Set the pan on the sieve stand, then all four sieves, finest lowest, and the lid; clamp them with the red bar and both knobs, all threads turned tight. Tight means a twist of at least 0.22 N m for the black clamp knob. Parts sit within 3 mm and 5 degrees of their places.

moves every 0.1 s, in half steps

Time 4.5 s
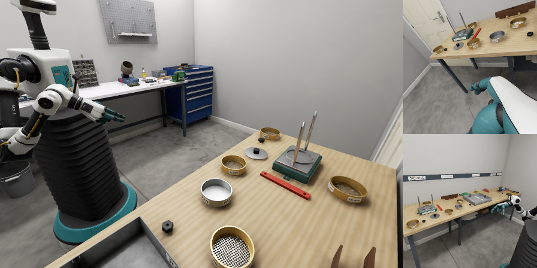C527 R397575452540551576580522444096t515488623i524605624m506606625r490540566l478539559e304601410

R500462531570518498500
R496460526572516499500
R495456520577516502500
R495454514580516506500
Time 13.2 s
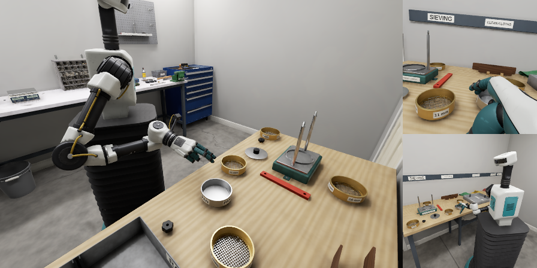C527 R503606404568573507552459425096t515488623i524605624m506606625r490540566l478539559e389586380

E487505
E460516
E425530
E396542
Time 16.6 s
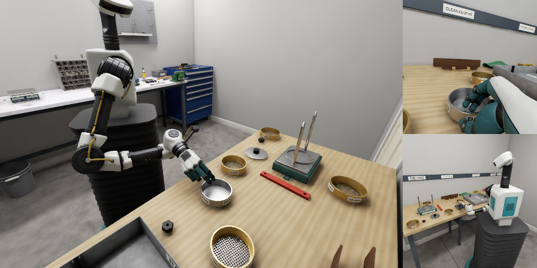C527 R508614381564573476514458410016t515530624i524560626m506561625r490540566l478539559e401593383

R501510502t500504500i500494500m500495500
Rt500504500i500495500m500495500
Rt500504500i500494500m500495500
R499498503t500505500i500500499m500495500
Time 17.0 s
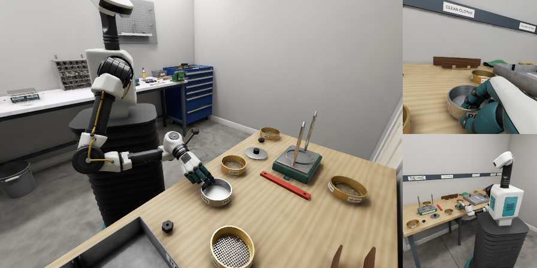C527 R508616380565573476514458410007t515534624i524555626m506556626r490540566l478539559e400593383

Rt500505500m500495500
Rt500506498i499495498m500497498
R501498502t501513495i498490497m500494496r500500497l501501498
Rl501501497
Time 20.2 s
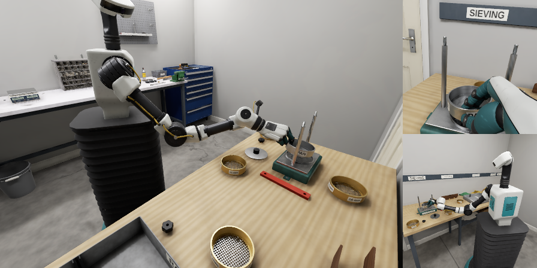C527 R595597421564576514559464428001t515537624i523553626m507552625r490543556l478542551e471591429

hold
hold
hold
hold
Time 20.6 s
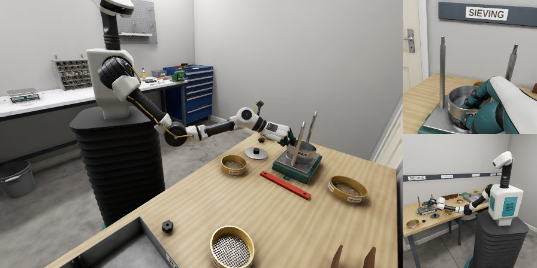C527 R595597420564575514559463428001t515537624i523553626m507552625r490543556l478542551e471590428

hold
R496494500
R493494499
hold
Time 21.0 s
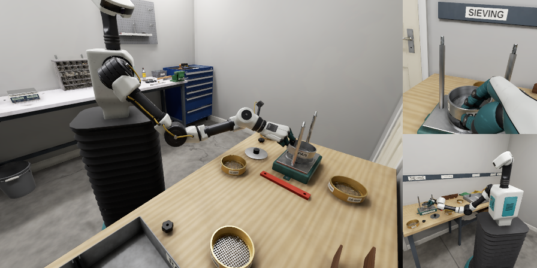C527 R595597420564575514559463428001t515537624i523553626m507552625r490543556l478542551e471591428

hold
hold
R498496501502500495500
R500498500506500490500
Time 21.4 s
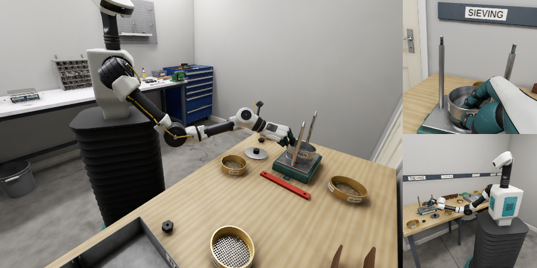C527 R595597420565575515559463428001t515537624i523553626m507552625r490543556l478542551e471591428

R499504498508500489500
R497508499508500489500
R496512502505500493500
R498514501
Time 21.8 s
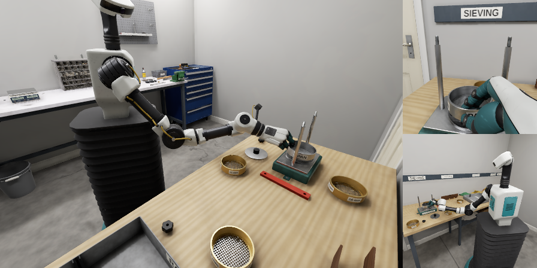C527 R595600420569570518556463426001t515537624i523553626m507552625r490543556l478542551e469592426

R499512503499500498500
R496512502498500496500
R496510502496500493500
R496508502494500492500
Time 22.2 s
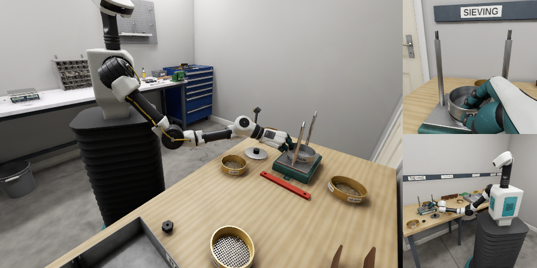C527 R595603420571568518555461426001t515537624i523553626m507552625r490543556l478542551e468593426

hold
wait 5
R496494502
hold
hold
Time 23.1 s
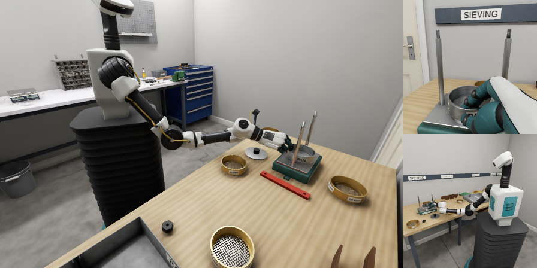C527 R595604420572567516555459427001t515537624i523553626m507552625r490543556l478542551e467593426

hold
Rt501510497i499495498m499496498
R498494501t500499500i500499500m500499500
Rt500498500i500502500m500502500
Rt500496500i500504500m500504500
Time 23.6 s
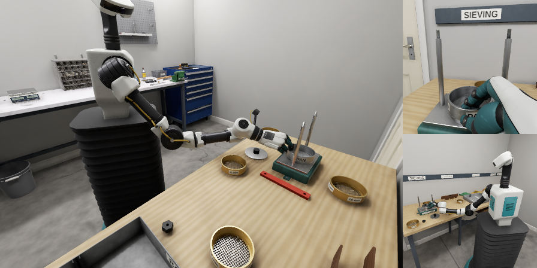C527 R595603420572567516555459427004t516535624i524554626m507553625r490543556l478542551e467593426

R496494500t500491500i500514500m500514500r500499502l500499501
R496490500t500487500i500514499m500515500r500497503l501498505
R496468502t500492500m500511500r500498506l500499503
R496444502t500498500i500504499r500499504l501498506
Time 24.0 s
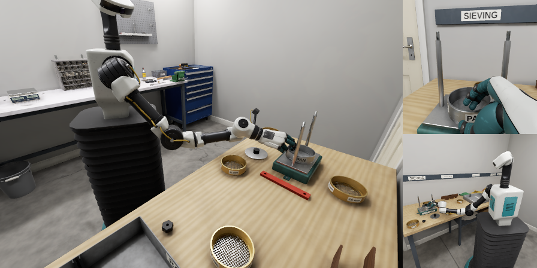C527 R595601420572567516554459427029t515524624i523567625m507567625r490540559l478540554e467593426

R492438497500502500500r500500503
R480450488499506503500r500500502
R454470472497516504500r500500502l500500502
R429486453496524506500r500500502
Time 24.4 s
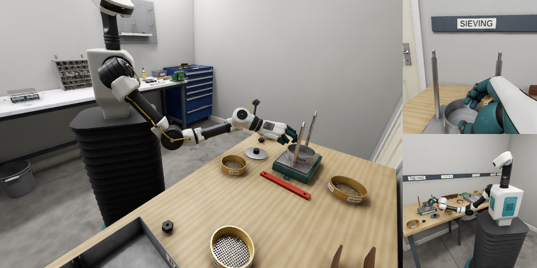C527 R591592417572568512551459425028t516525624i524568625m507568625r490540563l479539558e467594425

R413500439496530509500r500500502
R409506432496532509500m499500500r500500502
R411514427497534511500r500500502
R416514420497534511500
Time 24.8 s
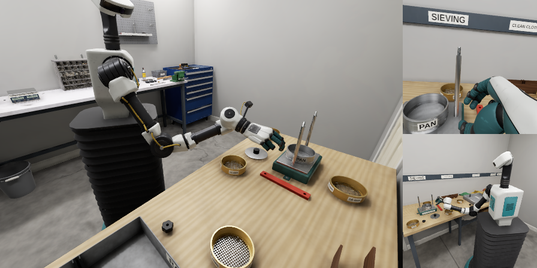C527 R573594403569573495537460416028t515525624i524568625m506568625r490540565l478539559e457599417

R421512417496532509500
R423512411496530509500
R426512408496530509500
R429510406496530509500
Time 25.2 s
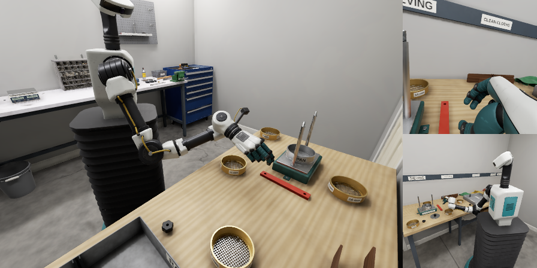C527 R558597384561576480521460411028t515525624i524568625m506568625r490540566l478539559e449599404

R432510407496530509500
R434512406496530509500
R434512408497530508500
R434512406496532509500
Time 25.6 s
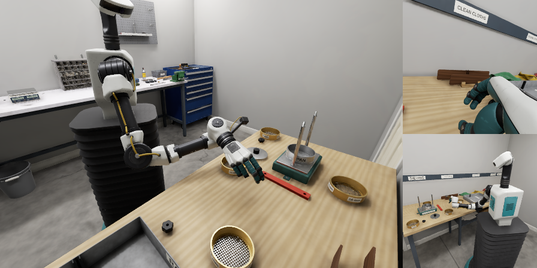C527 R544600365551579467505458409028t515525624i524568625m506568625r490540566l478539559e442594388

R434510406496532509500
R434512406497530511500
R434512406497530511500
R438512410496530509500
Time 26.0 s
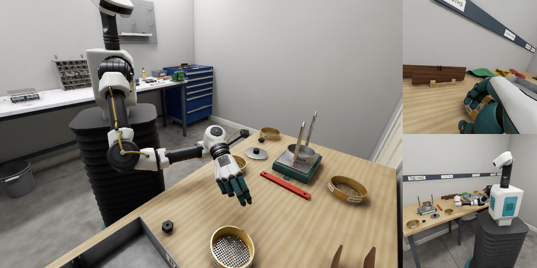C527 R531604345538581455489456411028t515525624i524568625m506568625r490540566l478539559e436584374

R448510425497526508500
R459506442498520505500
R477502469497512504500
R491498491
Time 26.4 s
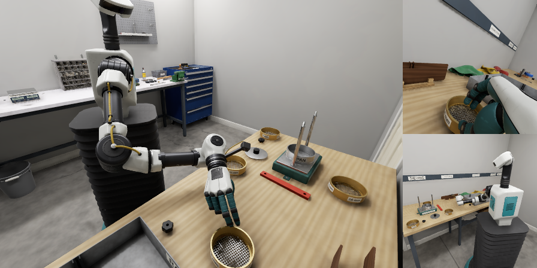C527 R522606332528582449478454414028t515525624i524568625m506568625r490540566l478539559e434576367

hold
R499496503
hold
R498508501t500505500i500496500m500495500
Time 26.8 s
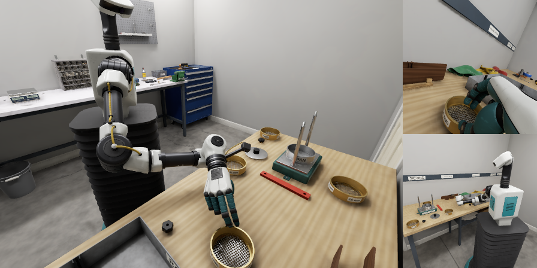C527 R522606332527581449478454414028t515525624i524568625m506568625r490540566l478539559e434577367

R499526503501500502500
R497540504t500505500m500495500
R497540504t499505500i500496500m500495500
R499532503i500496500m500495500
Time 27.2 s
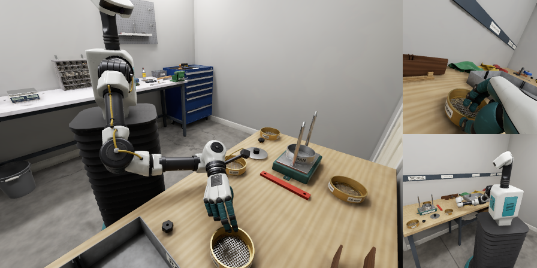C527 R522612332526582449478454414019t516530625i524565625m506563625r490540566l478539559e434582371

R499522503t500505500i500496500m500495500
R499512503t500505500i500496500m500495500
Rt500505500i500496500m500495500
Rt500505500i500496500m500495500
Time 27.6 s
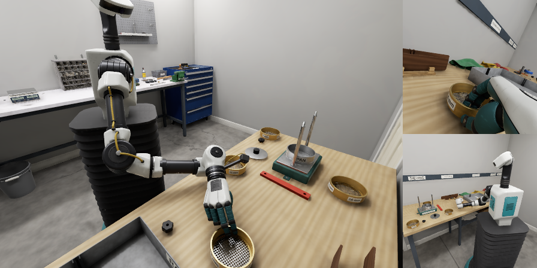C527 R522617332526582449478454414006t515536625i524559625m506556625r490540566l478539559e434585374

Rt500500499i500496500m500495500
Ri500495500m500500499
Rt500505499i500499500m500497499
Rt501514496i499497498m500495497r500500498l501500499
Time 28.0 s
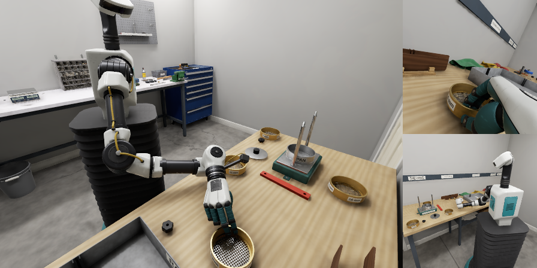C527 R522617332527582449478454414004t515536624i524555626m506554625r490540566l478539559e434585374

Rt502521493i498495497m500492496r500500497l501500497
R498488501t501516494
R498474501t501514495r500500497
R500458504t501513496r500500497l500500498
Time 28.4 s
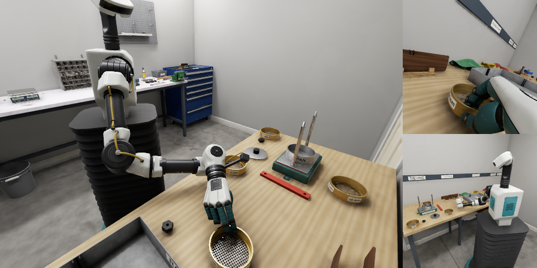C527 R522615332527582449478454414001t516540624i523557625m507554625r490540563l479539556e434583372

R502448508500498500500l500500498
R510448524500494500500r500500497l501501498
R522452552500486500500t500514495i499492497r500500497l501501498
R534460579502478499500t500516494i499491497m499491496l500501498
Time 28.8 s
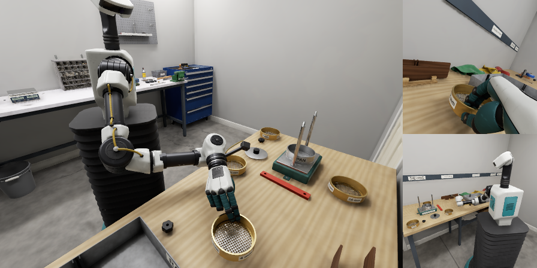C527 R524606337529582451482454413001t516540624i523557625m507554625r491540560l479540554e435580370

R541468598502472499500t501518493i499490496m498490495r499501497l500500498
R545474605501470502500t501519492l500501498
R545476605501468502500l500501499
R547476604502468499500r500501499l500501499
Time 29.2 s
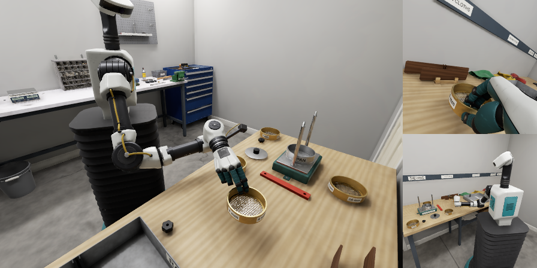C527 R533601357537583459500455410000t516540624i524557625m505553626r490541557l479541552e439590381

R547476604502468499500
R546474607502468499500
R543474606500470500500t500518493r500502499
R545476605500470500500
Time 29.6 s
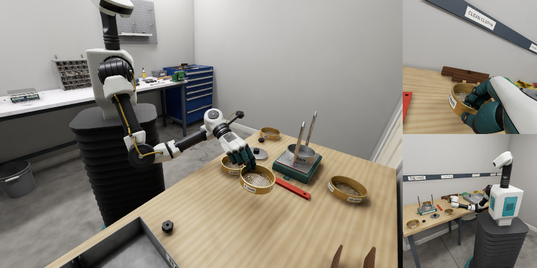C527 R543596379545584469520457412000t516540624i524557625m505553626r490542556l478541551e444599399

R545476605502468499500
R547474604502468499500
R548474601502470499500
R553476599502470499500
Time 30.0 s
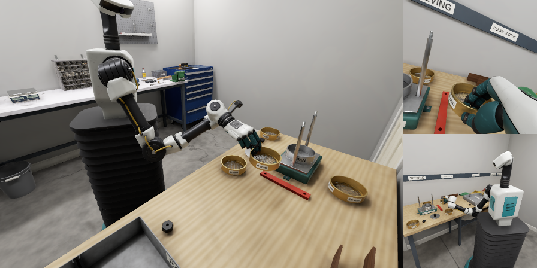C527 R553592400550584480538458418000t515540624i524557625m505553626r490543556l478541551e451602417

R558480596502470499500
R564480593502470499500
R569482590502472499500
R578484577502474499500
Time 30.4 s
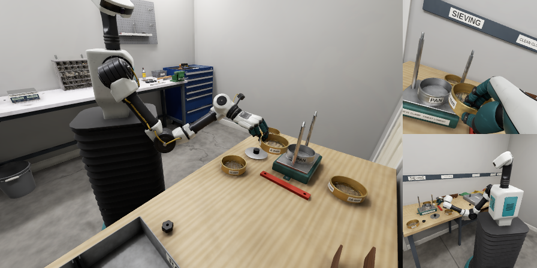C527 R566589420553584491554459427000t515540624i524557625m505553626r490543556l478541551e459600433

R589490555502476499500
R593496519501480497500
R597502484501484497500
R585506463
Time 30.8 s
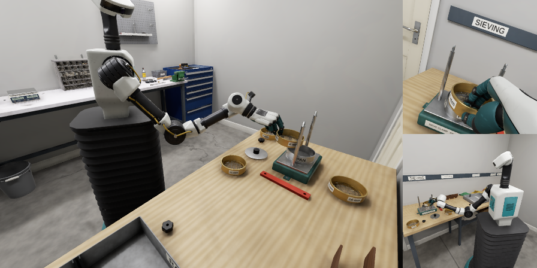C527 R586589426554584500564459435000t515540624i524557625m505553626r490543556l478541551e470591435

R559504458
R534502469
R511498483
hold
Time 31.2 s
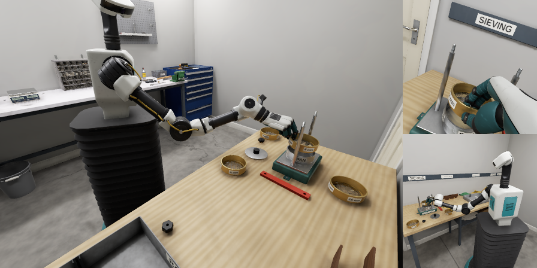C527 R595590420554584501565459436000t515540624i524557625m505553626r490543556l478541551e476586432

hold
hold
hold
Rt499518493
